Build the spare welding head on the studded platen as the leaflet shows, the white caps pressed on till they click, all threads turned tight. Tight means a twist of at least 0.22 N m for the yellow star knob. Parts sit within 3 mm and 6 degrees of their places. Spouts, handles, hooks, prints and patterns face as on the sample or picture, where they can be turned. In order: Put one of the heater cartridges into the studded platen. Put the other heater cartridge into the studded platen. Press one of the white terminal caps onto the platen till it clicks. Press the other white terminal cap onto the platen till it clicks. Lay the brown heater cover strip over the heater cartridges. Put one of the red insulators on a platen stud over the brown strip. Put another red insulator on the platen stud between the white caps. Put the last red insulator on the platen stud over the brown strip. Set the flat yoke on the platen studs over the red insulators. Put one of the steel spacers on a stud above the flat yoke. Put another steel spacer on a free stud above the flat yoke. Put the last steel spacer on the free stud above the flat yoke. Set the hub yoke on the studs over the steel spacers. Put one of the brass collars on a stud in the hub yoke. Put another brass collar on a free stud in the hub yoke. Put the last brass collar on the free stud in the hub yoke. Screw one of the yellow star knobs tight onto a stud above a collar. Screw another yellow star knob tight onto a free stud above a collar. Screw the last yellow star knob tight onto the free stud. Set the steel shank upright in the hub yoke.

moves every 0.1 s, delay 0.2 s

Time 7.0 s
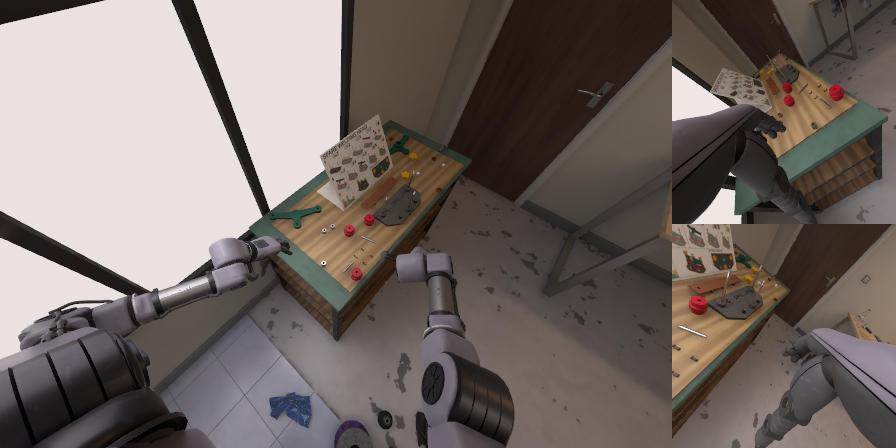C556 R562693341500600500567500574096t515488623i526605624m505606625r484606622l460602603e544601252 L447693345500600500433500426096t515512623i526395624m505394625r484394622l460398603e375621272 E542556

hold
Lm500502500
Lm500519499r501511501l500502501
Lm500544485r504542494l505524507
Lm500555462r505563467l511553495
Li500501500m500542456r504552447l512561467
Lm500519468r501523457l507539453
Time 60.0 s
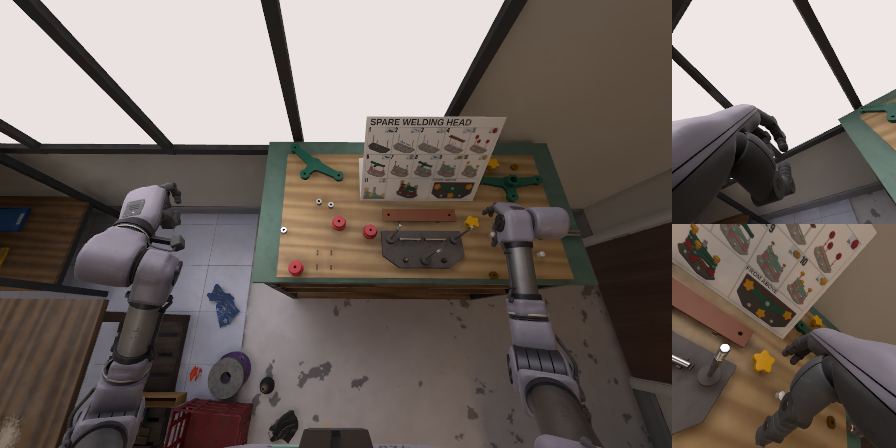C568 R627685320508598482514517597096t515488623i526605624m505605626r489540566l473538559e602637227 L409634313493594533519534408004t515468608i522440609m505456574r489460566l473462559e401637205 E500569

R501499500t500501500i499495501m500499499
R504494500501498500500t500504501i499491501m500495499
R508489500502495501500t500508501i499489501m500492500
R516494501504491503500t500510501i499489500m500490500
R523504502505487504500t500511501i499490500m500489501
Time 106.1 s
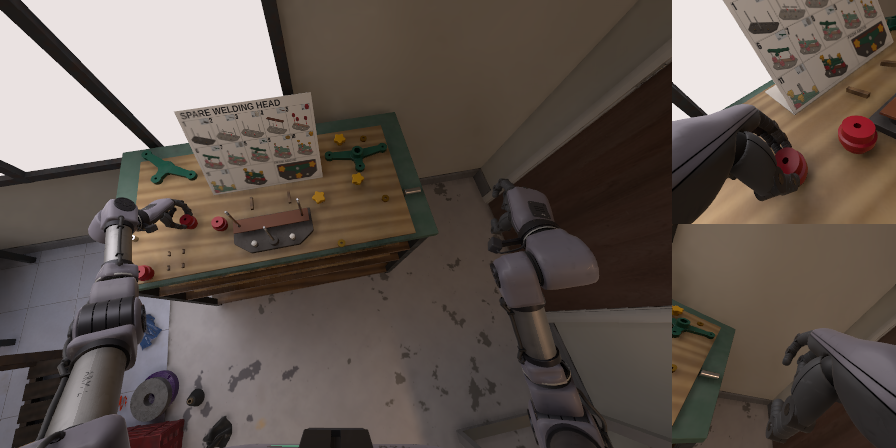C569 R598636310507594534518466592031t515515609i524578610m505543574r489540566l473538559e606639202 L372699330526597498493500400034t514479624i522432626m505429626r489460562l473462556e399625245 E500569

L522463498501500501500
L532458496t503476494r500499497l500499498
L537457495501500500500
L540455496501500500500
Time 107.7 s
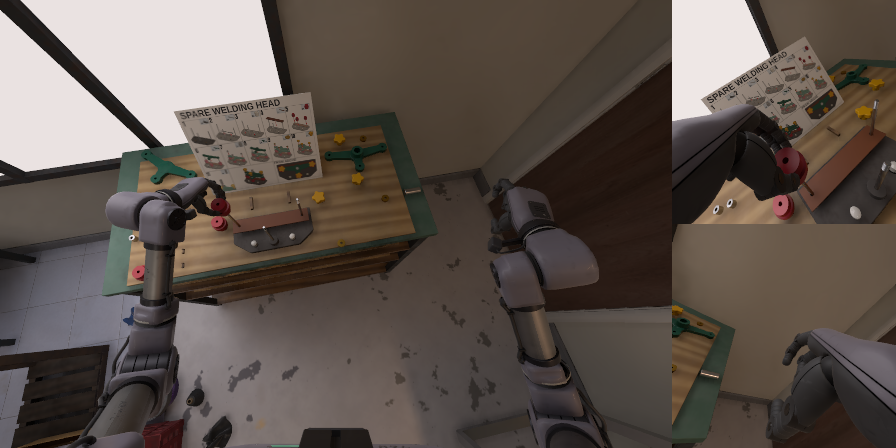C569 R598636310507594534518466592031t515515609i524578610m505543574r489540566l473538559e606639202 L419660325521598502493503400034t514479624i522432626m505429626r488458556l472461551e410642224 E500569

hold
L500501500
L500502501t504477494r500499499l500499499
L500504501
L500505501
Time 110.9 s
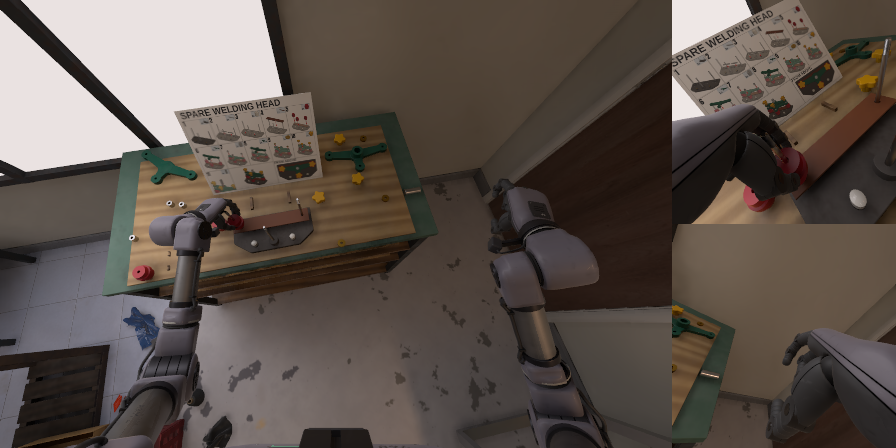C569 R598636310507594534518466592031t515515609i524578610m505543574r489540566l473538559e606639202 L419690325522598501493503400034t515479624i522432626m505429626r488457555l472460550e419647220 E500569

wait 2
Lt501488498i500506499m500507498
Lt500501500i500501500m500501500
Li500499500m500499500
L500499500
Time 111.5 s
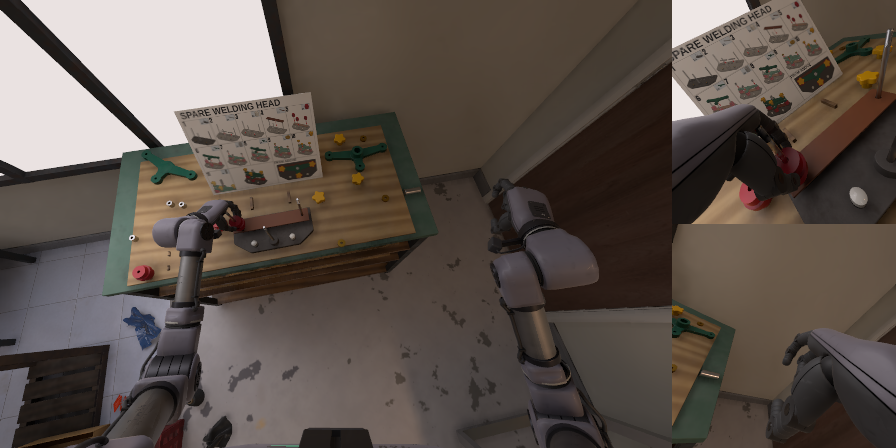C569 R598636310507594534518466592031t515515609i524578610m505543574r489540566l473538559e606639202 L419691325521598502493503400034t515479624i522432626m505429626r488457555l472460550e420647220 E500569

L500494500t501500500i500499500m500498500
L498488499t500501500i500499500m500498500
L487483494t500505500i500495500m500495500r500500501
L474481487500501500500t500501500i500496500m500499500r500502504l500501503
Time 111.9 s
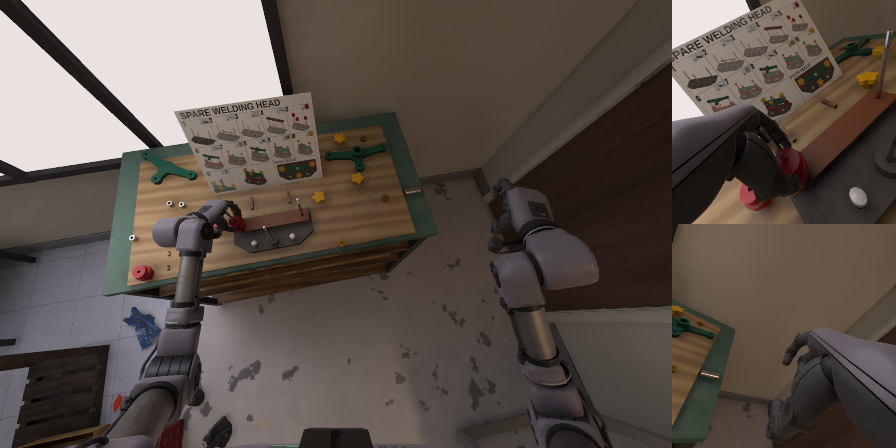C569 R598636310507594534518466592031t515515609i524578610m505543574r489540566l473538559e606639202 L419690325521598502493503400038t515481624i523430626m505427626r488457555l472460550e419646220 E500569

L461484480499503500500t500503500i501494499m500497500r500501505l501503505
L453488476499505499500t500505500i501493499m500495500r500501505l501502506
L450492475499505499500t500504500r500501506l500501505
L450494475499505499500t500502500l500500504
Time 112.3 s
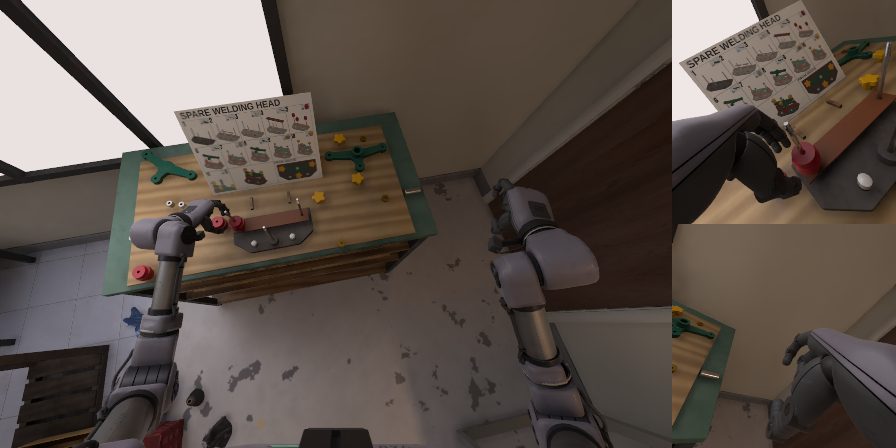C569 R598636310507594534518466592031t515515609i524578610m505543574r489540566l473538559e606638202 L408683319521598501491503400045t515484624i523425626m505424626r488458560l473462554e401639213 E500569

L451496475499505499500r500501504
L451497475499505499500
L451499475499505499500l500500501
L450500474499506499500
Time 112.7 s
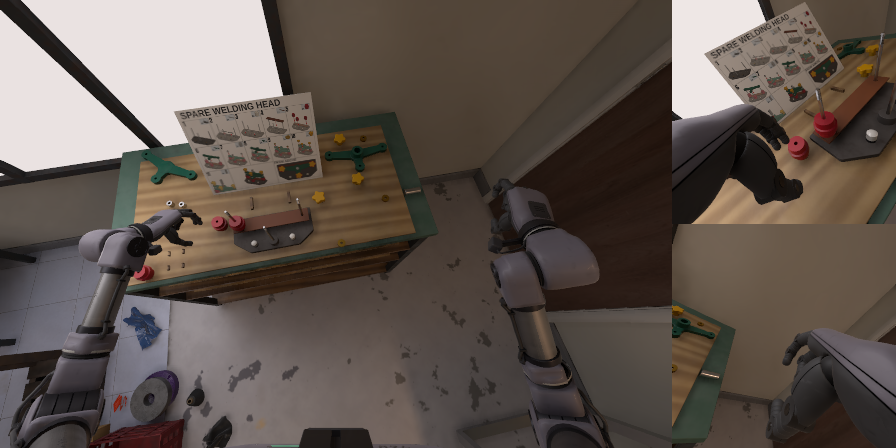C569 R598636310507594534518466592031t515515609i524578610m505543574r489540566l473538559e606638202 L388681309522597498483502401053t515487624i524420625m505419626r489460565l473462559e381622206 E500569

L450502474499506499500
L451503475499505498500
L452507475499505498500
L452509476499505499500
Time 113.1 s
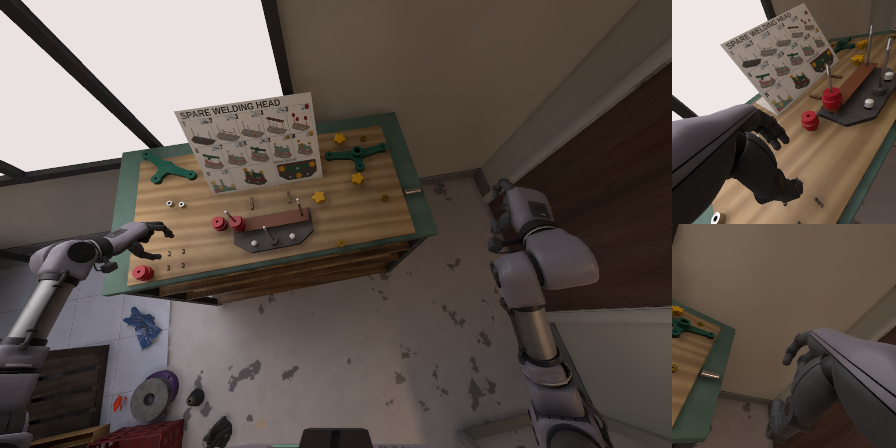C569 R598636310507594534518466592031t515515609i524578610m505543574r489540566l473538559e606639202 L367681298523597495475501403053t515487624i524420625m505419626r489460566l473462559e371608205 E500569

L454515477499505500500
L459520479499504500500
L473525485
L487524492500502500500
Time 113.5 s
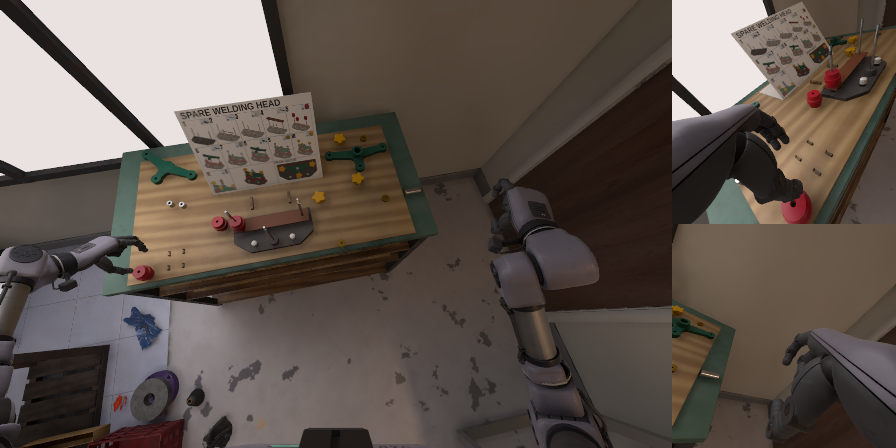C569 R598636310507594534518466592031t515515609i524578610m505543574r489540566l473538559e606639202 L347686288524597493469500405053t515487624i524420625m505419626r489460566l473462559e373609213 E500569

L496516497
L499506500
L499501500
hold
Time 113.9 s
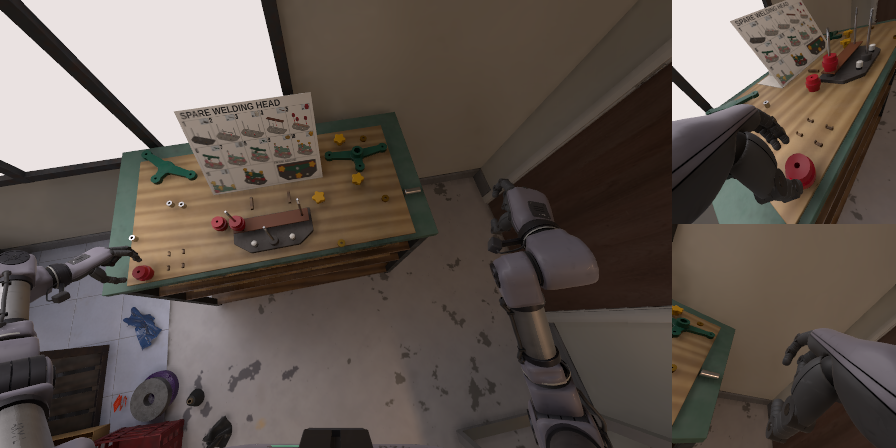C569 R598636311507594534518466592031t515515609i524578610m505543574r489540566l473538559e606639202 L342693285525597492467501406053t515487624i524420625m505419626r489460566l473462559e377613222 E500569

L501501500
L503503499
L505507498
L506512498
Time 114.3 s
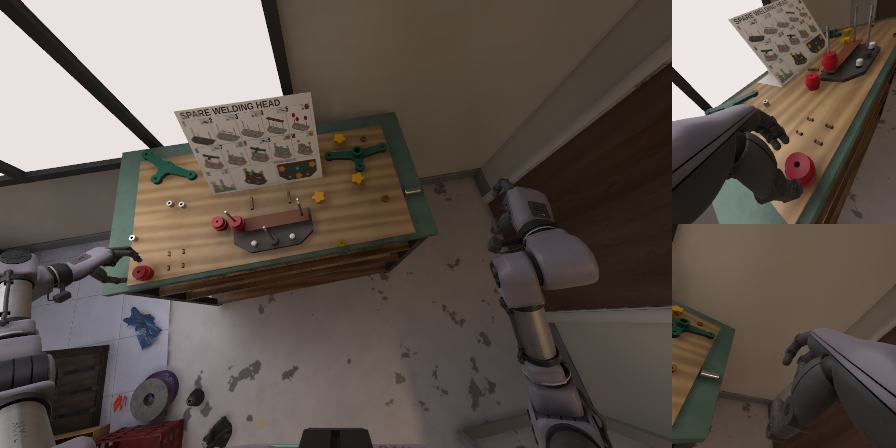C569 R598636310507594534518466592031t515515609i524578610m505543574r489540566l473538559e606639202 L342694285524597492467500406053t515487624i524420625m505419626r489460566l473462559e377613221 E500569

L505516498499500500500t500498500i500502500m500502499
L503514499t500495500i500505500m500506499
L501509500m500505500
L500504500t500495500i500505500m500505500
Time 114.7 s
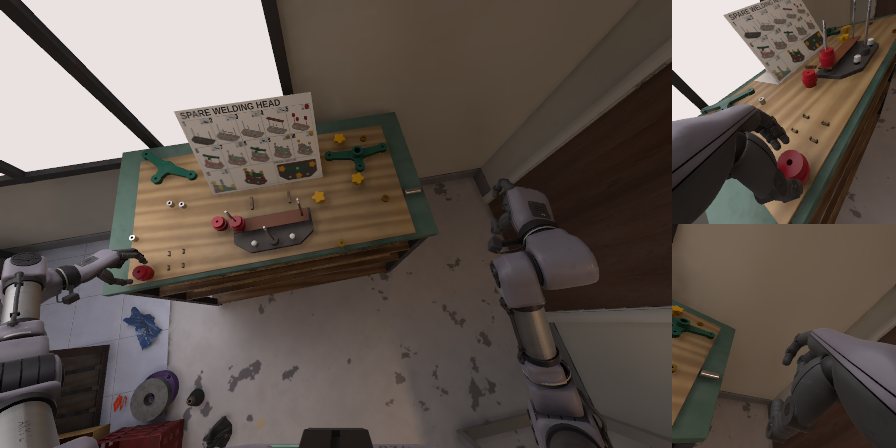C569 R598636310507594534518466592031t515515609i524578610m505543574r489540566l473538559e606639202 L345699284524597491467500406051t515486624i523420625m505420625r489460566l473462559e379615224 E500569

Lt500496500i500504500m500504500
Lt500496500i500504500m500505500
Lt500496500i500504500m500505500
Lt500501500i500504500m500505500
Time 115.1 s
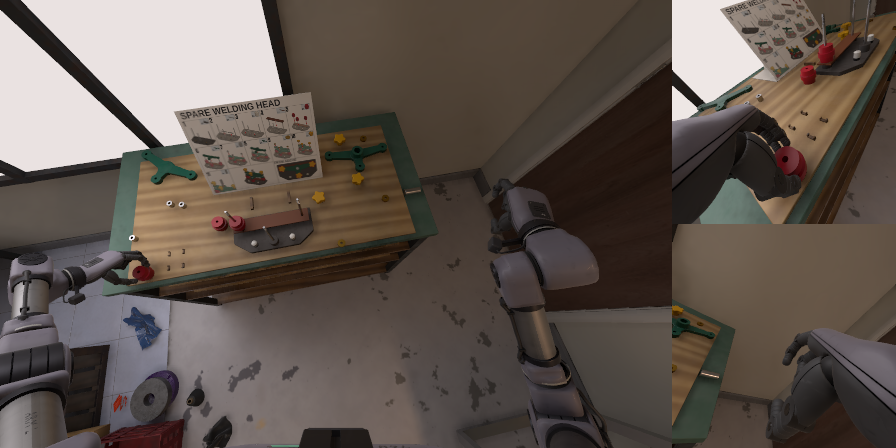C569 R598636310507594534518466592031t515515609i524578610m505543574r489540566l473538559e606639202 L345700284524597491467500406039t515480624i523426625m505426625r489460566l473462559e380616226 E500569

Li500504500m500502500
Li500504500m500500499
Li500504500m500499500
Li500501500
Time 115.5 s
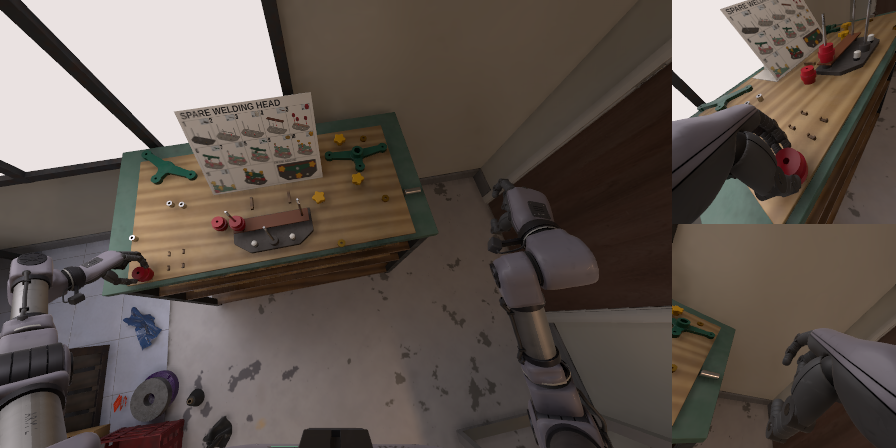C569 R598636310507594534518466592031t515515609i524578610m505543574r489540566l473538559e606639202 L345700284524597491467500406037t515482625i522432625m505430625r489460566l473462559e379616226 E500569

Lt501490498i500503499m500504499r500500499l500500499
L500499500t501481496i500506498m500509497r500500497l500500497
L501493501t502475494i499510497m500511496
L504485502t502477495i499511497m500512496r500500497
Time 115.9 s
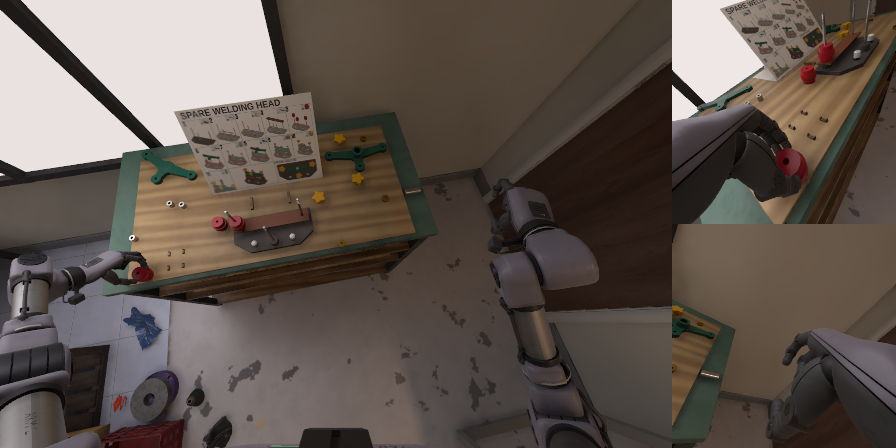C569 R598636310507594534518466592031t515515609i524578610m505543574r489540566l473538559e606639202 L345700284524597491467500406035t515480624i522432625m505429625r489460565l473462558e379616225 E500569

L515478504r500500497l500500498
L527474507501499500500m500513496l500500498
L540472510r500500497l500500498
L548472513501500500500r500499497l500500498
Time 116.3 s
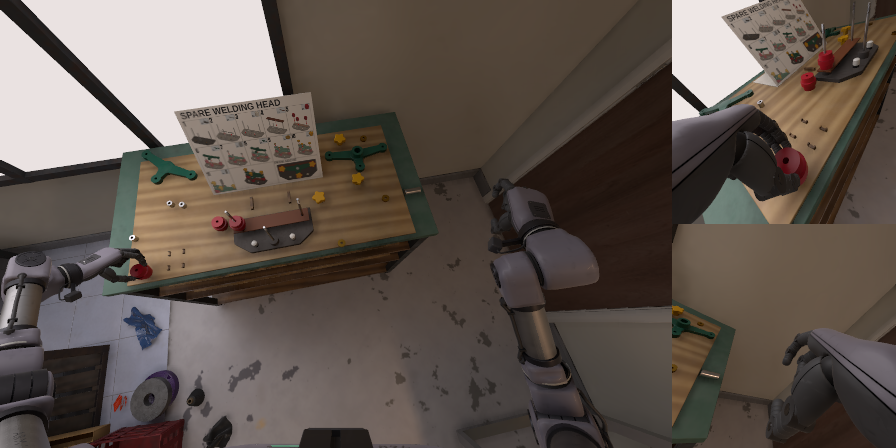C569 R598636310507594534518466592031t515515609i524578610m505543574r489540566l473538559e606639202 L350692286524597491467499405034t515479624i522432625m505429625r489460561l473462555e374612211 E500569

L552472514
L554472515501500500500m500513495r500499498l500499498
L553474514
L554474515501500500500r500499498l500499498
